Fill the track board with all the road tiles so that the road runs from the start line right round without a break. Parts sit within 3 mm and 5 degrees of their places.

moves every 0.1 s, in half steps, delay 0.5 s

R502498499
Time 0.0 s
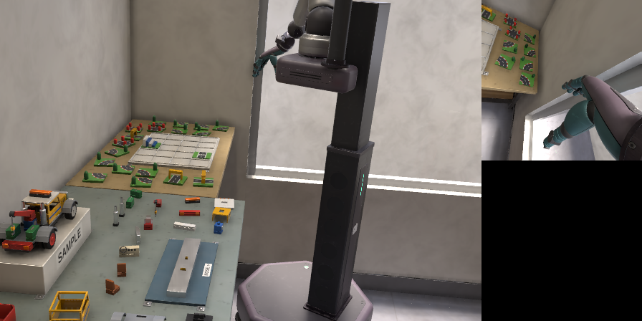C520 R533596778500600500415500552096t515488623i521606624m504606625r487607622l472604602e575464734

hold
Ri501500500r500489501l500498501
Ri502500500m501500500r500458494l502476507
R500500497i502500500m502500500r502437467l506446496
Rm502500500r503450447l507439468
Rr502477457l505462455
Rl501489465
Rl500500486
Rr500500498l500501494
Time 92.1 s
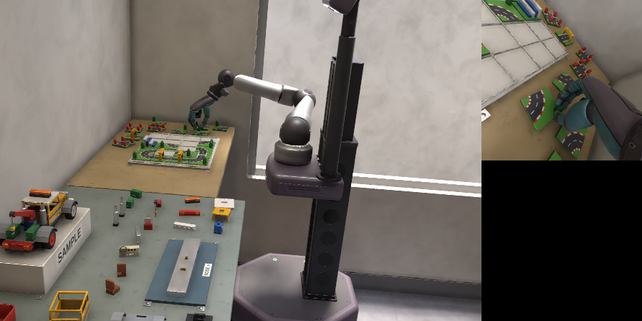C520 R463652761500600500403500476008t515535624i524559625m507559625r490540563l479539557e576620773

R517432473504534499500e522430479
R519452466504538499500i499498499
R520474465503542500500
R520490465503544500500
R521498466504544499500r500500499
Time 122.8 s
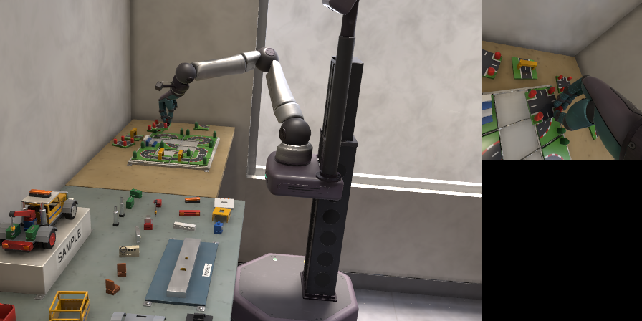C520 R438638725506600507434499575005t515536624i523555625m506557625r490542560l478540554e531572746

hold
hold
R504516499504494502500
R506534500508490504500
R507544502508490504500e495508507
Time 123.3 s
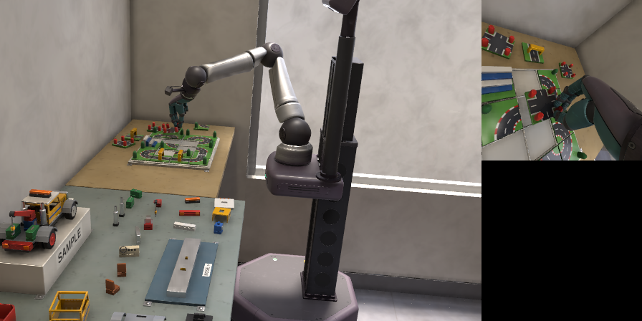C520 R446638717508599508435499576005t515536624i523555625m506557625r490542560l478540554e533569744

R506542500505494503500t500504499m500497498e491512508
R503532500
R502520499
R497510497
R495508494498500501500m500498499
R499512498492500509500m500498500
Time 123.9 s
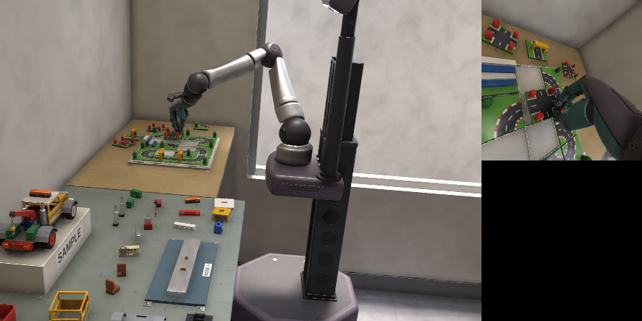C520 R447644717506599512432495573005t515536624i523555625m506557625r490542560l478540554e532570745

R507518505487500516500t500503500i500499500m500499500
R509514505487500516500t500501500m500499500
Rt501499500i500502500m500501499
Rt500497500i500504500m500503500
Rt500495500i500506500m500505500
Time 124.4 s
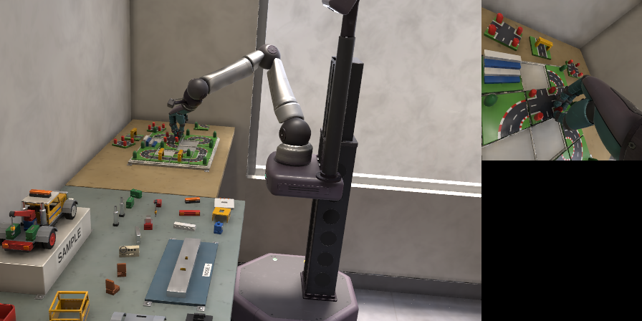C520 R446648717504599511432495573005t515536624i523555625m507557625r490542560l478540554e531572746

Rt500495500i500507500m500506500r500500502l500500502
Rt500497500m500504500r500498503l501498503
Rr500499504l501499504
Rr500499503
Rl500500502
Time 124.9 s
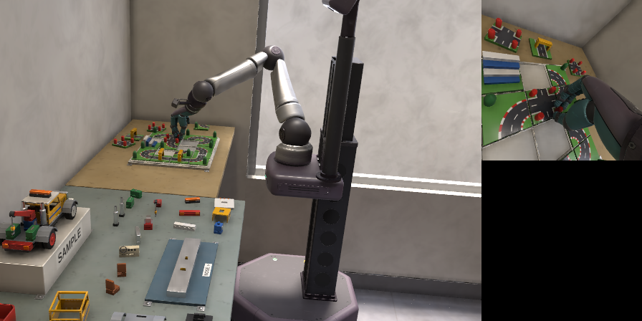C520 R447650717498600506432494573011t515533625i523559625m507560625r490542560l478540554e535573748

R503498500r500500502
hold
hold
R501480504
R496460514e515496503
R482440538499498498500e526500509
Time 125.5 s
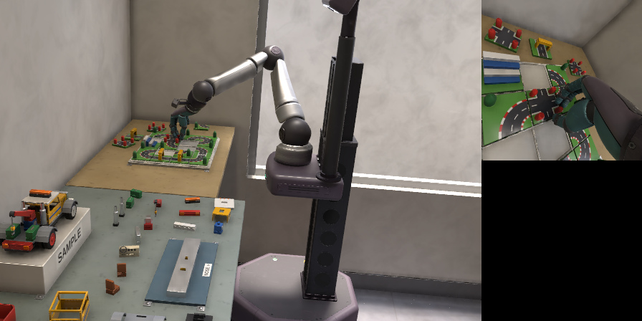C520 R447650717498600506432494573019t515530625i523563625m507564625r490540566l479539559e535573748

R469434565e527510519
R455448595496496498500
R447470615496494498500
R441488625494494500500e501544538
R440498628496494501500e491550539
R441512625497494500500e482556538
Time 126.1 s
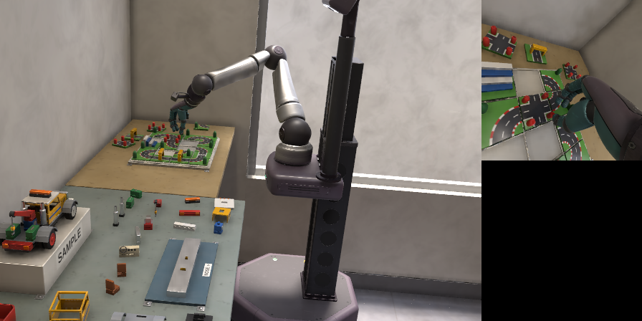C520 R444641723498600505431495573019t515530625i523563625m507564625r490540566l479539559e539573749

R445528619497494500500e476556533
R456538594497496500500e475552526
R470540567e480542520
R484528534
hold
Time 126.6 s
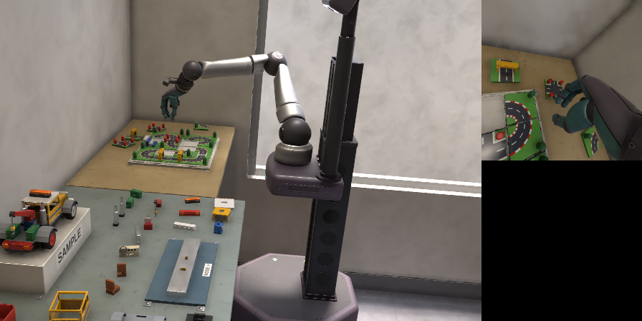C520 R432638749499600501428499570019t515530625i523563625m507564625r490540566l479539559e538582757

R498502501
hold
hold
hold
hold
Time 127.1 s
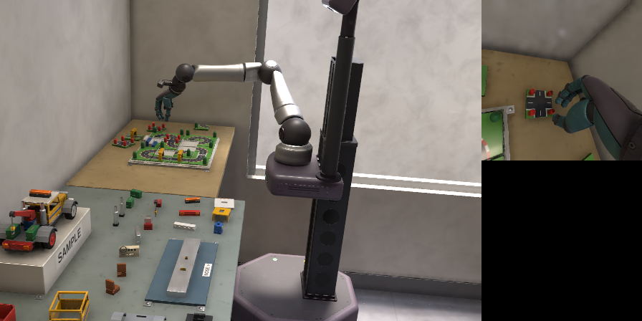C520 R425645763500600500427500568019t515530625i523563625m507564625r490540566l479539559e535590761

hold
R502496496
hold
hold
R502498499
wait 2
R502514499500498500500
R502528499
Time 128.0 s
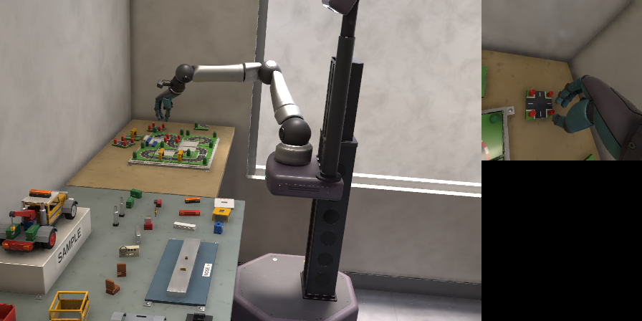C520 R425645763500600500427500569019t515530625i523563625m507564625r490540566l479539559e535590761

R502538499
R502534499t500506500i500495500m500496501
R502524499
R502514499t500506500i500495500m500495500
Rt500501500i500499500m500499500
Rt501505498i500497499m500497498r500500499l500500499
Rt501506498m500497499r500500497l500500497
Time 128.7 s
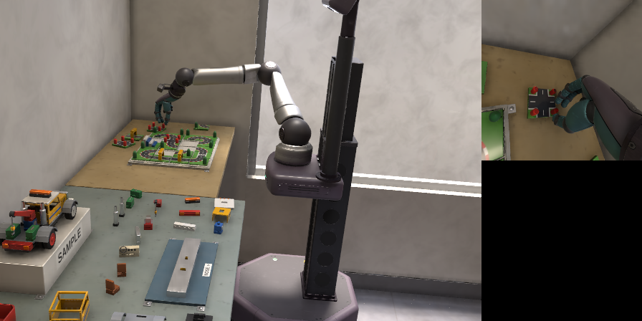C520 R425651763500600500427500568017t515531625i523563625m507563625r490540566l479539559e534591762

hold
Rt500504499r500500497
R502496499r500500497l501501498
R502480499e500500500
R505460496r499501498l500501498e503492497
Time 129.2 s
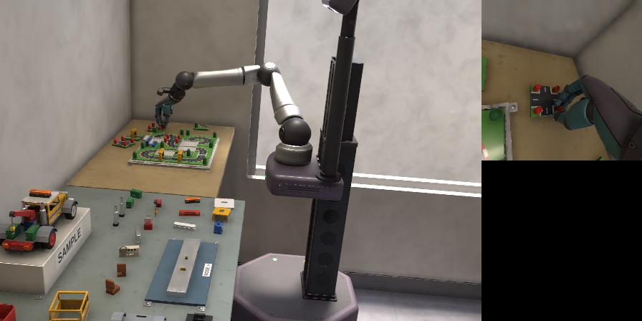C520 R425653763500600500427500568006t515537624i524558625m507559625r490540565l479539558e534592762

R513436487e511476491
R525422474502498499500e520462483
R544428450503496497500e531454481
R562444427503494495500e543452480
R575468411503492495500e547454481
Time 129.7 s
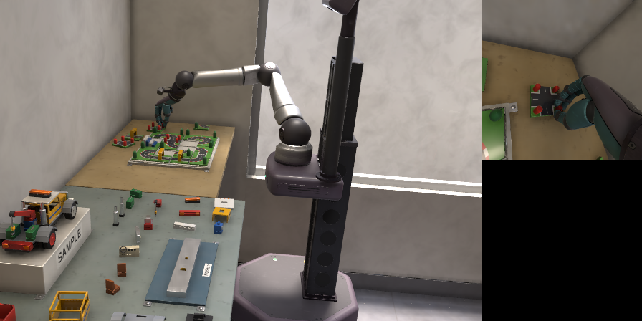C520 R425650763500600500427500568005t515537624i524558625m507558625r490541561l479540555e534591762

R579486405503492495500e549458480
R581496404503492495500e546462480
R581500404503492495500e542464478
R581500404505492493500e538466476
R581500404505492493500e535468476
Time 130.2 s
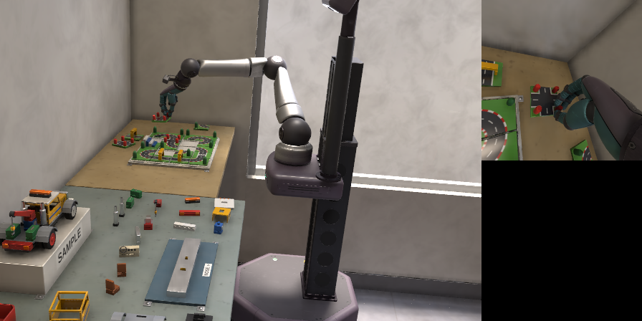C520 R434637752502600502424500566005t515537624i524558625m507558625r490541560l478540554e542582758

R579500405505492496500e530470477
R576500410503492495500e526474478
R562500427e517480483
R544500447502496496500e510488487
R524498472e505494493
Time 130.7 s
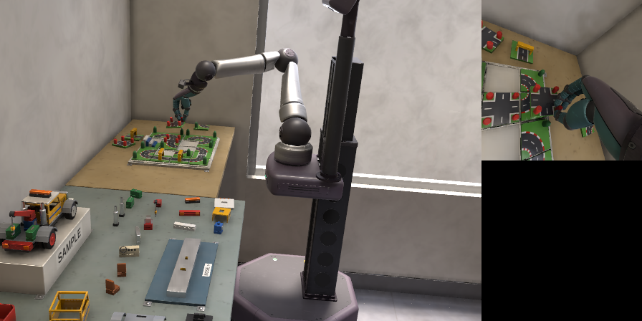C520 R451636731505600506421501561005t515537624i524558625m507558625r490541560l478540554e551574753

hold
hold
hold
hold
hold
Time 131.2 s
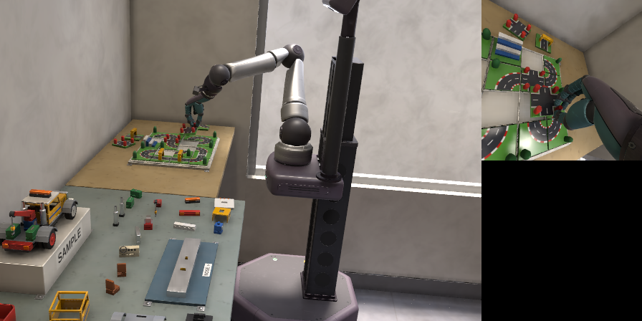C520 R464637716507599508418501558005t515537624i524558625m507558625r490541560l478540554e555570749

hold
R501500502
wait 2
R503522500501498504500
R504542502501494507500
R506554500
R506548500
R502534499
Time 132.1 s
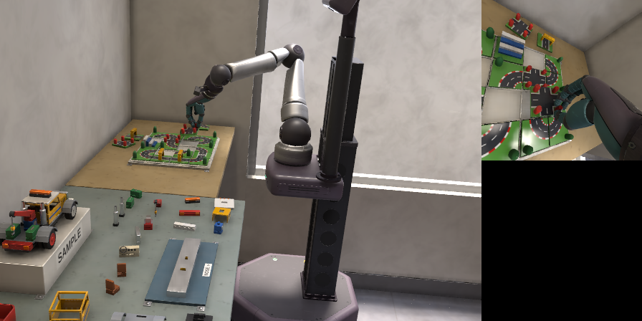C520 R464637716508599508418501558005t515537624i524558625m507558625r490541560l478540554e555570750

R502522499
R496510495e485504504
R494508492498500501500t500503499i499497499m499497498
R497512497492500509500
R507520505487500516500t500502499i500498499m500498499
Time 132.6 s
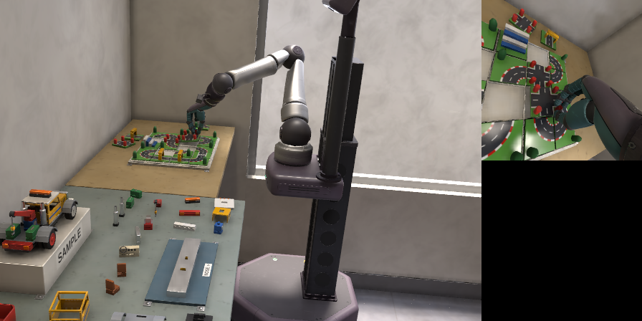C520 R464645716504600509417499555005t515537624i524558625m507558625r490541560l478540554e555571751

R509516508487500516500t501502500i500501501m501500501
Rt501500500i501503501m501502501
Rt500497500i500505500m500504500
R502498499t500496500i500506500m500505500
Rt500496500i500504500
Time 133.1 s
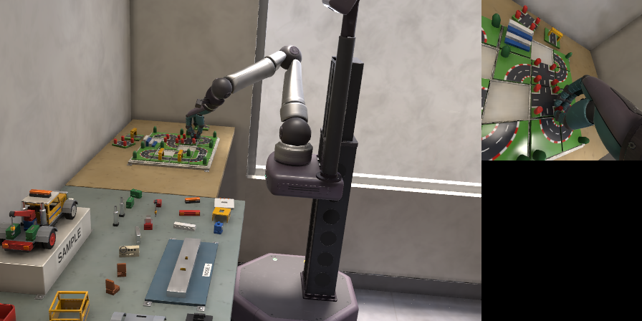C520 R463648716502600506417498556005t514536624i523556624m506557624r490541560l478540554e555573753

Rt500497500r500500502l500500502
Rt500498500
R502496499t500498500i500501500r500500503l500500503
R502484499
R501468502i500501500m500501500r500500502
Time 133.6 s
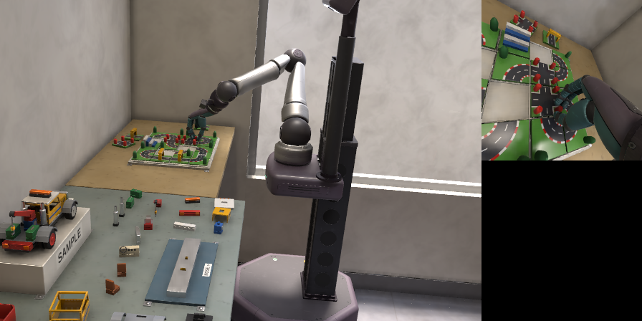C520 R464650716496600502417496556014t515533624i524562625m507562625r490541560l478540554e558575755

R499464517500496500500t500499500r500500502l501500501
R498470538500490500500
R495484572499480498500e553554539
R492492603499472498500r500499501l500499501e565578550
R489498627499466498500e566596554
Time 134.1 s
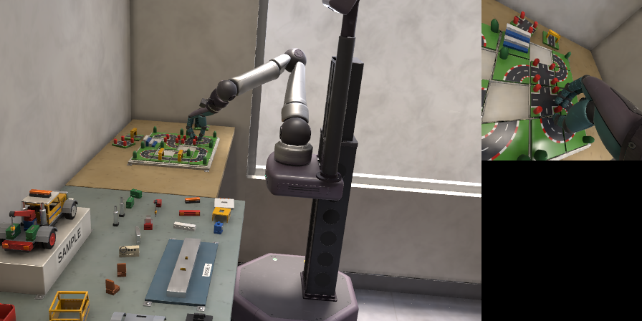C520 R464648716496600502417496555018t515530624i524564625m507563625r490541564l478540557e559575754

R488500635500462497500e558596548
R489500637500460497500l501500501e545596541
R489500637500460497500e528592537
R488500635500462497500e510588534
R489500627502464499500e498578528
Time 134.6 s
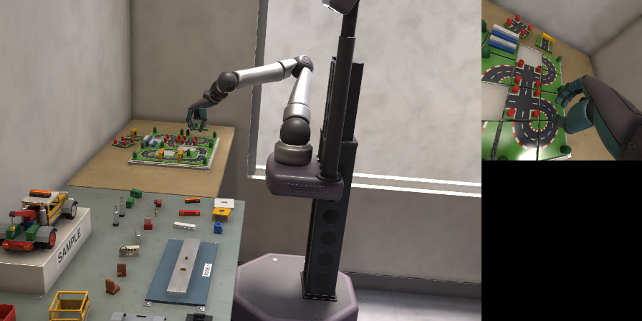C520 R463644732497600501410497542019t515530624i524564625m507564625r490540566l478539559e570586762

R491506601502470499500
R495508572502478499500
R498506538
hold
hold
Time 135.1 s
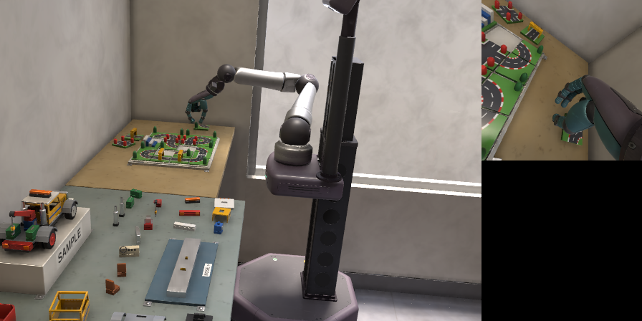C520 R460644762499600499401500515019t515530624i524564625m507564625r490540566l479539560e575606770

hold
hold
hold
R500498497
hold
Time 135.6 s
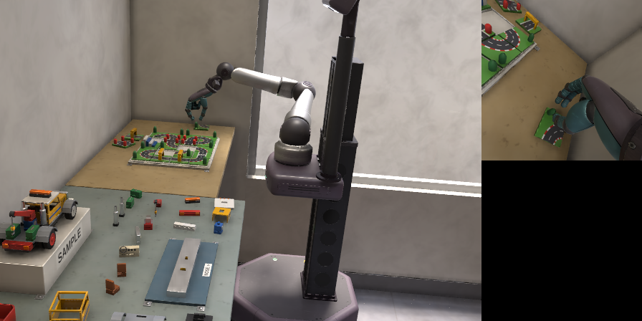C520 R460645772500600500400500505019t515530624i524564625m507564625r490540566l479539560e574611771

hold
R500512494500498500500
R500526494
R500534494
R500530497t500504500i500496500m500495500e504520505
R502522499
R502514499t500504500i500495500m500495500
Rt500504500i500495500m499496500
hold
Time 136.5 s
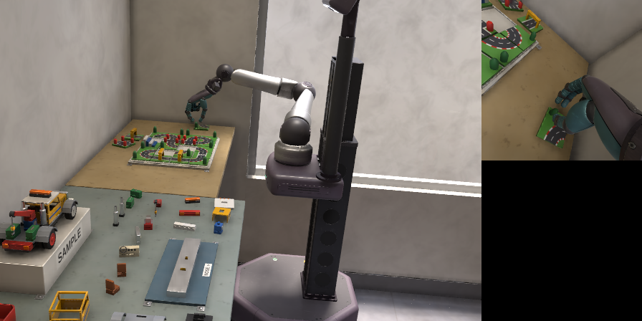C520 R459649771500600500400500505019t515530624i524564625m507564625r490540566l479539560e574612772

R502500499t500502499i500500499m500498499
Rt501503498i499500499m500498498r500500498l500500498
Rt500505498i499499499m500496498r500500497
Rt500505499l500500497
Ri500498500r500500497
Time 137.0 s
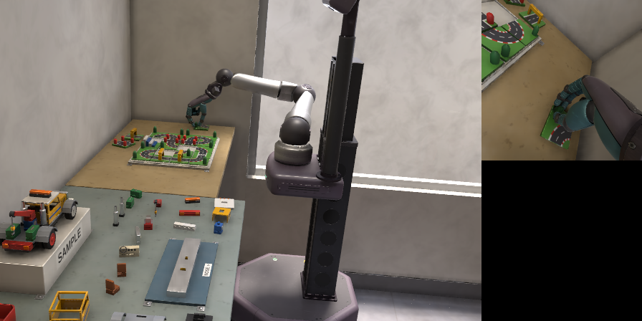C520 R459652771500600500400500505008t515534624i524557625m506558626r490540566l479539560e574614772

R500488497l501500498
R500472497t500503499m500497499r500501498l500501498
R495448491
R488426479498500501500i500499500r500501499e482466494
R473422455e469460494
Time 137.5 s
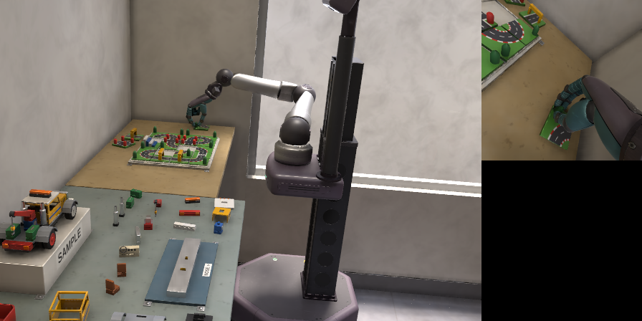C520 R460652771500600500400500505007t515535624i523557625m506558625r490540563l479539557e575614772

R457434427498500504500e454460494
R443456407498500504500e444460495
R435478395497500505500e435464494
R433492392495500504500e431468492
R433498389495500504500e427470491
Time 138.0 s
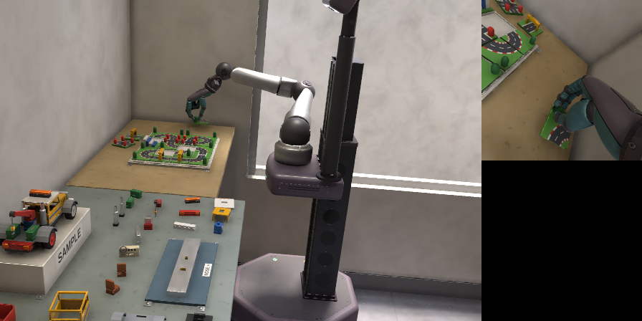C520 R457641768500600499400500505008t515534624i524556625m506558625r490541561l478540555e572609771

R433498389495500504500e422472487
R433498392497500505500e419474484
R433500392497500505500e417474478
R433498392497500505500e416474474
R433498392494500505500e413476471
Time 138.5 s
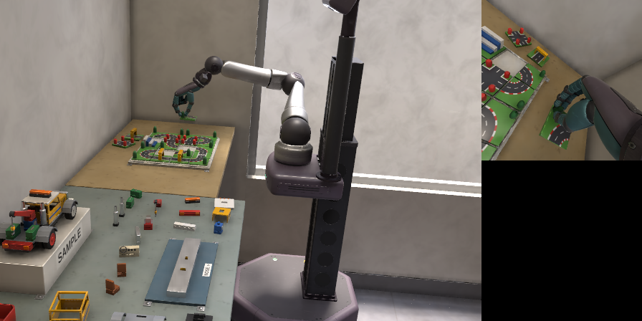C520 R443636747497600497400497505008t515534624i524556625m506558625r490541561l478540555e558601770

R435496395e412478467
R444498408495500504500e423484468
R458498428498500504500e443488472
R476498455e465494483
R489498478t499504499
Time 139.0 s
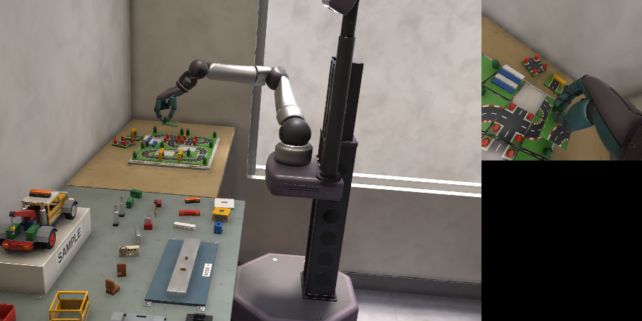C520 R428636723494600494400494505008t515534624i524556625m506558625r490541561l478540555e539595765

hold
hold
R503500500498500501500
hold
hold
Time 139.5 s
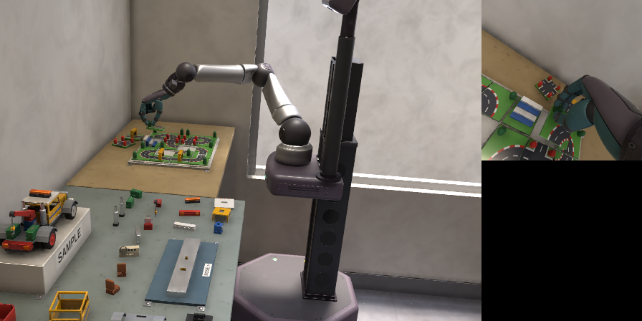C520 R419636709492599492400492505008t515534624i524556625m506558625r490541561l478540555e527592760

R502498499
R502508499500500503500
R502528496500502506500
R502544496500504506500
R500550497
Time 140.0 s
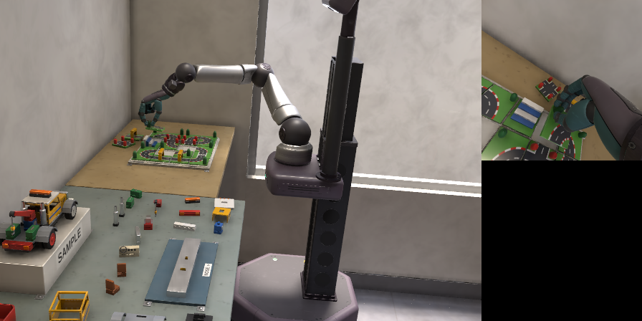C520 R419636709491599491400492505008t515534624i524556625m506558625r490541561l478540555e527593760

R500542497e495516507
R502530499
R504518502
R508508506
R507508505505500496500
R500514497511500488500
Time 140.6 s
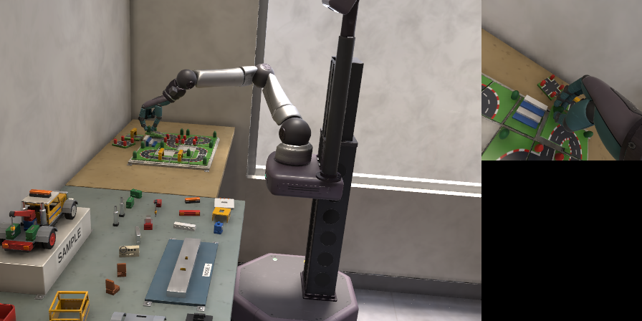C520 R419643708488599491401489507008t515534624i524556625m506558625r490541561l478540555e527594761

R494516492514500486500t500501500m500499500
R495510494511500488500t500499500i500499500m500499500
Rt500497500i500502500m500502500
Rt500495500i500504500m500504500
Ri500505500m500505500
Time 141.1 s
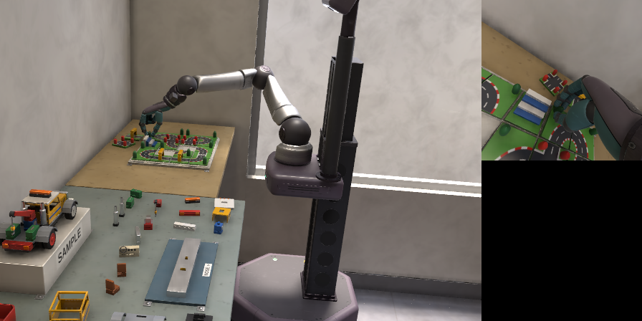C520 R419647709489599492401490507007t515535624i524557625m506558626r490541561l478540555e527595761

Rt500498500i500505500m500504500r500500501
Rr500500502l500499502
Ri500502500l501499503
Ri500501500r500500502l501499503
Ri500501500r500500502l501499502
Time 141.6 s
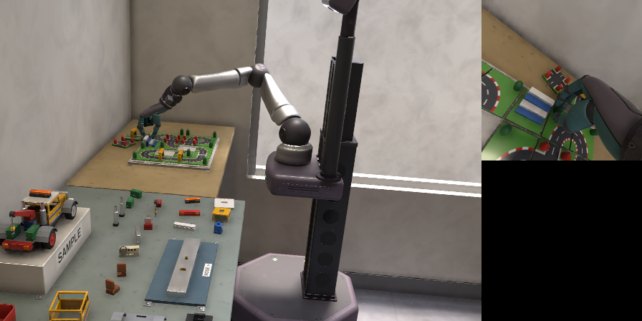C520 R419649708496600498400496506014t515531624i524559625m506561626r490541561l478540555e523593759

R503500500r500500502l500500502
Rr500500502
hold
Rr500499501
hold
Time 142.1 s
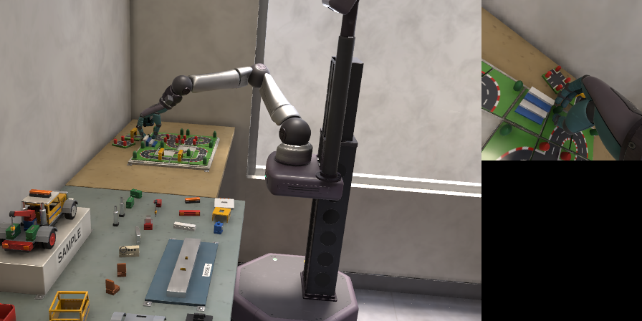C520 R419649708496600498400496506019t515530624i524564625m507564626r490541564l479539558e523593759

hold
R503482500
R501470502
R500466503
R491474508e496502498
R471486527502502499500e482512497
R446494551502506496500e466522494
R423498573502508496500e451526489
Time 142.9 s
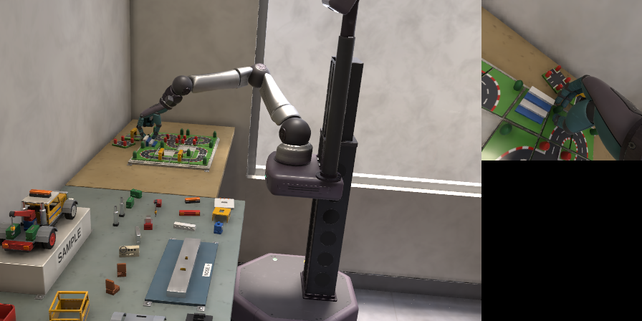C520 R419648709496600498400496506019t515530624i524564625m507564626r490540566l479539559e524592758

R413500580502508496500e446532485
R426504570502508496500e450528484
R447508552e460524487
R472506529
hold
